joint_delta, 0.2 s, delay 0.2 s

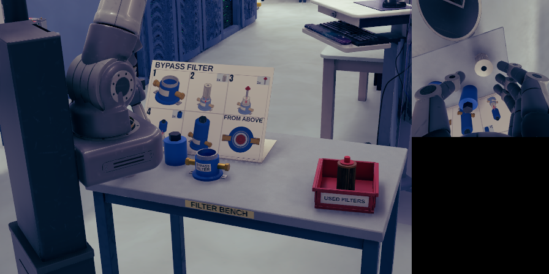R joints -21 28 41 133 -44 32 -23, 257 342 134, -1 5 -100, -26 96 6, 67, tips 0 -46 176, 30 44 178, 0 44 178, -30 44 178. Torso joints 860. Base. Camera -388 -1175 768, 48 80 -37, 85 -53 -3

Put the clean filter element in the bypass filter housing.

R478505498495498498520501t500500500i500500500m500500500r500499499 B500500500
